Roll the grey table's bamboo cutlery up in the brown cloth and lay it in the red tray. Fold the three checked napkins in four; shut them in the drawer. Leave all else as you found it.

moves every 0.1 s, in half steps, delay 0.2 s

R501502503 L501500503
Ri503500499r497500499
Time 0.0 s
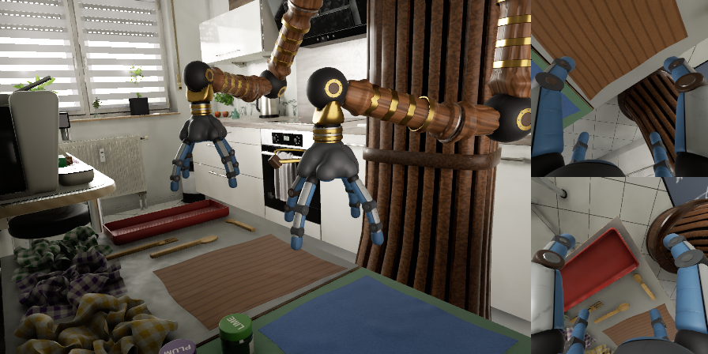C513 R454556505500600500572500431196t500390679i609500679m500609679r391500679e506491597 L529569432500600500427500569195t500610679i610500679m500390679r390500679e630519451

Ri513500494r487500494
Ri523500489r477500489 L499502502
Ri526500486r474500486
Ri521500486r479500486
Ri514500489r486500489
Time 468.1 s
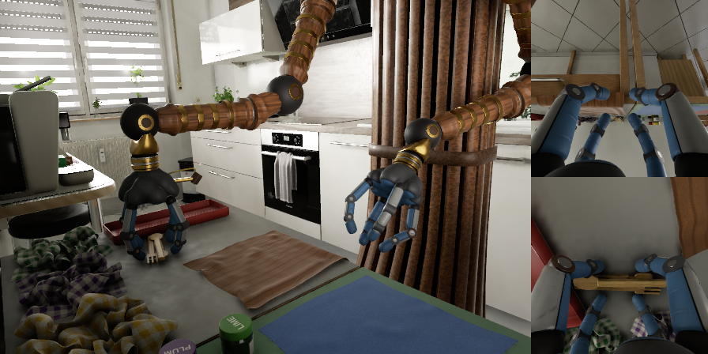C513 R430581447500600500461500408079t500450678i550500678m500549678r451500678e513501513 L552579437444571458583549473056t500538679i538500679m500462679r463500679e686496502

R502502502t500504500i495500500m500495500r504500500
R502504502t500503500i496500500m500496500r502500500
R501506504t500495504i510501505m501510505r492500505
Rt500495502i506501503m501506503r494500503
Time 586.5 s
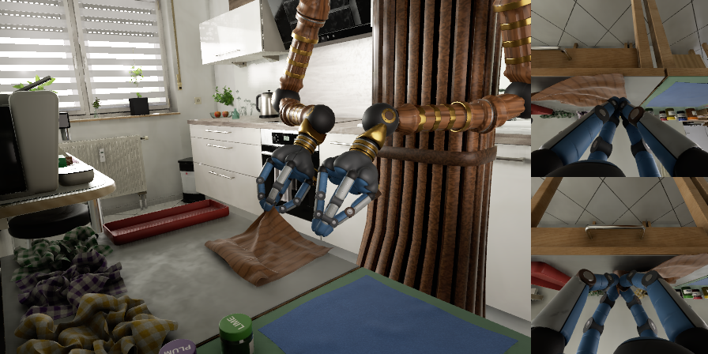C513 R497569472447575461499454411009t500485677i513500676m500514675r492500673e519506604 L525568433446575460584547475000t500508683i510499684m499491683r489500683e665511486

R488480491505500495500 L486478491503500495500t500498496i496500495m500503495r505501496
R485480493505500495500 L486478491506500493500t500498496i496500495r505501496
R483480492503500495500 L482478490506500493500m499504496
R484482490503500495500 L482480490504500493500t500496497i493500496m499506496r507500496
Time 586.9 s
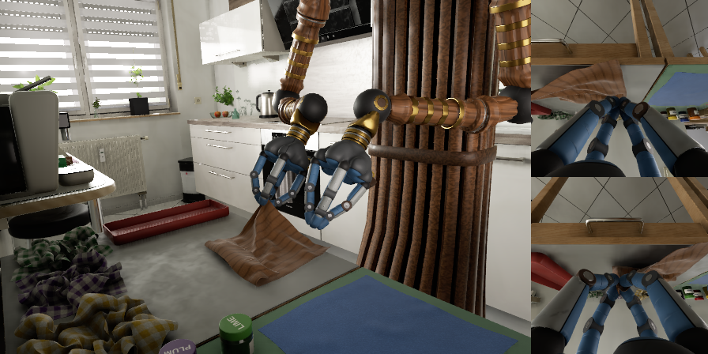C513 R494565471450579463498457410009t500485677i513500676m500514675r492500673e520508602 L523564431450578463586544476001t500510682i512499682m500489682r488500682e661513484

R484482488506500493500 L482482488504500493500t500494496i491500495m499508495r509500495
R486484489506500493500 L482480488503500495500i490500495m499509495r510500495
R486486491503500495500e508516461 L482482490503500495500
R487488493503500497500e506514462 L484486490503500495500
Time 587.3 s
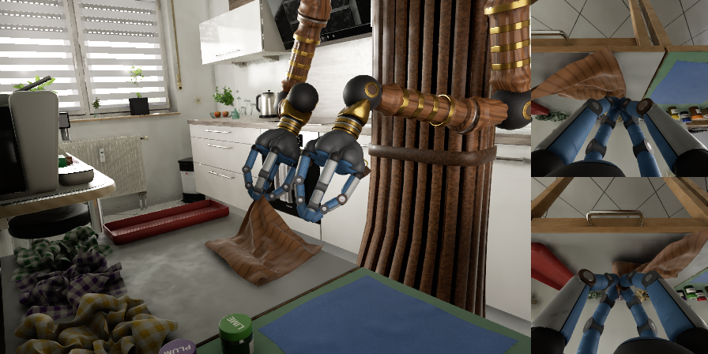C513 R490561468455583466495460408009t500485677i513500676m500514675r492500673e521510598 L519560428454582466589540477001t500510680i512499681m499489681r488500681e653516480

R489492496 L489490494503500497500i491499495m500509496r509500495
R492494498500500498500 L493494496503500497500
Lm500508495
Li491500495m500508495
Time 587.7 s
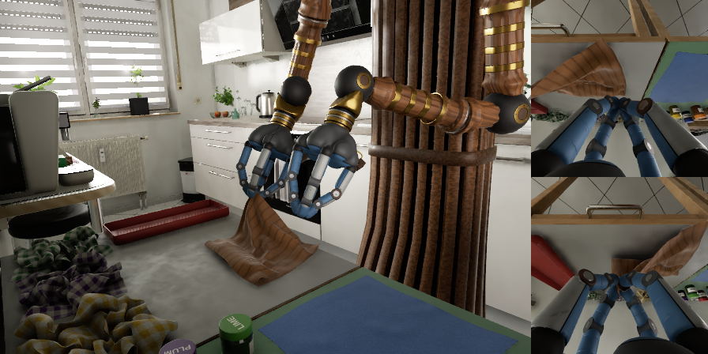C513 R488558466457584468494462408009t500485677i513500676m500514675r492500673e522511594 L516557425457584468590538478001t500510680i511499681m499489681r488500681e646518477

Lr508499495
Lt500495497
R500502502 Li492500496
hold
R505504507 L501504504500498498500
R512508511500500502500 L503506507503498497500i492500495m500507496r508500496
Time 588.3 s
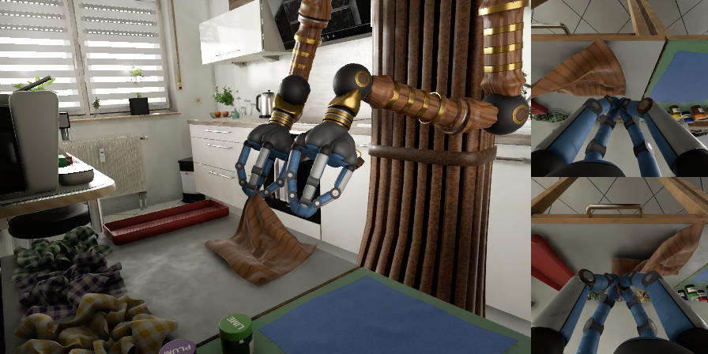C513 R488558466457585468494462408009t500485677i513500676m500514675r492500673e522512594 L515556425457585468590537478001t500510680i511499681m499489680r488500680e644518477

R517514514497500503500 L502510511503500495500t500496497
R521518519497502505500 L501514513506500493500
R524522521496500507500 L501516513508500491500
R526526522494500507500 L503518513508500490500i493500496m501507496
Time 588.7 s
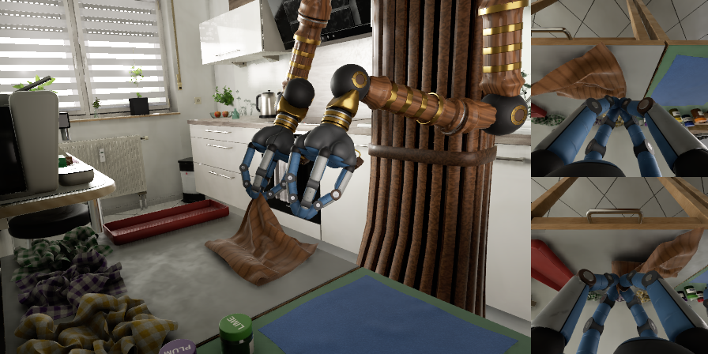C513 R490560468456584467495461408009t500485677i513500676m500514675r492500673e522511596 L516558426460587470592535480001t500510679i512499680m499489680r488500680e643519476

R524530520495500505500e494494509 L504522511509500488500r507500496
R524532520495500505500e495496505 L502522511509500488500
R523532519494500507500e499498506 L500522510509500488500i493501496
R521534519494500509500e502500502 L502524511509500488500m500506496
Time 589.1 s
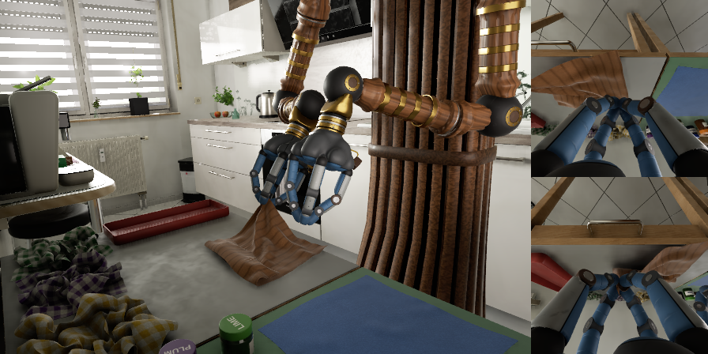C513 R496566471452580465497458409009t500485677i513500676m500514675r492500673e520508602 L517563429468592476594529482001t500510679i512500680m500489680r488500680e639519475

R519536518494500509500e502500500 L502524511509500488500
R519536516494500507500 L500524508509500488500t500496497
R516534514494500507500 L501522506508500490500
R512530511494500507500 L501520504506500491500
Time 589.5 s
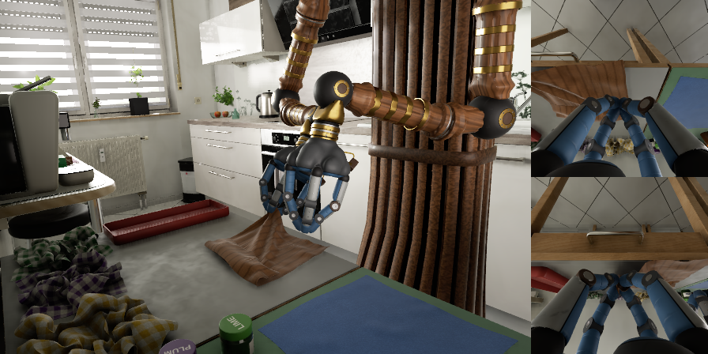C513 R500574475446574461499453412009t500485677i513500676m500514675r492500673e520506606 L517569431478596483597520484001t500510679i512500680m500489679r488500680e632520472

R508524510 L501516504504500493500r506499497
R506518509498500502500 L501512504503500495500
L499506504t500496498
Li494500497
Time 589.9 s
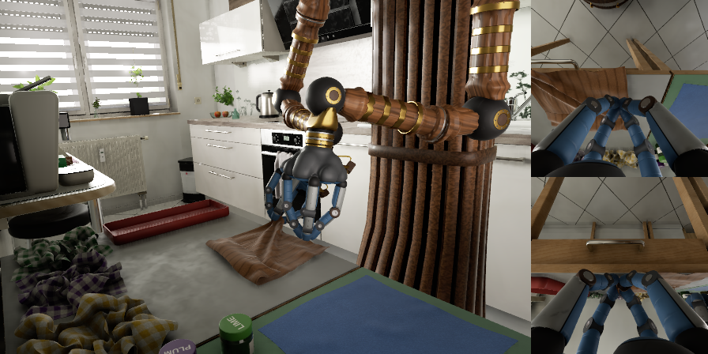C513 R502579476443571459501451413009t500485677i513500676m500514675r492500673e520506606 L517572431483598487598515485002t500511679i512500680m500489679r488500680e630520470

R500502502 Lm501506497
hold
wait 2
L500504502m500506497
L500506502500500498500r505499497
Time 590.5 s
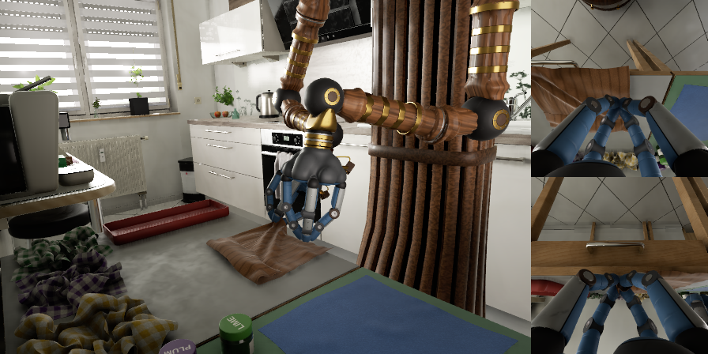C513 R502580477443571459501450413009t500485677i513500676m500514675r492500673e521506607 L517572431483598487598515485002t500511679i512500680m500489679r488500680e629520470

L500510502502500498500t500497498m500505497
L500514502503500497500
L500518500503502497500
L500518502503502497500m501505497
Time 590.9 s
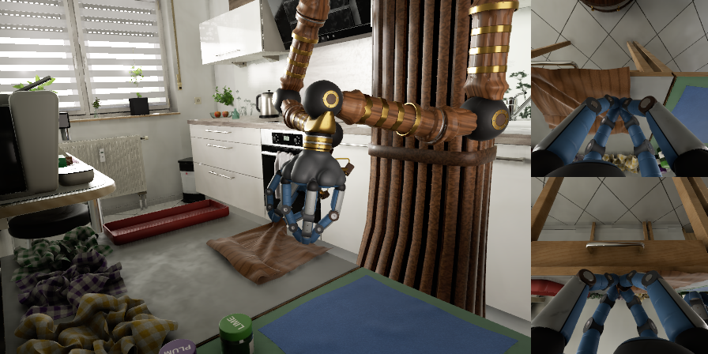C513 R502580477443571459501450413009t500485677i513500676m500514675r492500673e521506607 L517574431484598488598514485002t500511679i512500680m500489679r488500680e628520470

L500516502503500497500
L498514502503500497500
L500512502503500497500r505500497
L500508502t500497498
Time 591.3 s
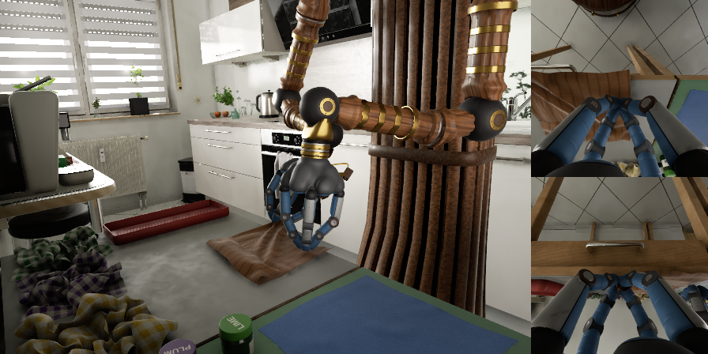C513 R502580477443571459501450413009t500485677i513500676m500514675r492500673e521506607 L517578431488599491598511485002t500511679i512500680m500489679r488500680e626520468

hold
L502502502t500495498i492501497m500507498r507500498
Lt500499500i496501501m500502500r502500500
Lt500498500i494500501m500504501r504500500
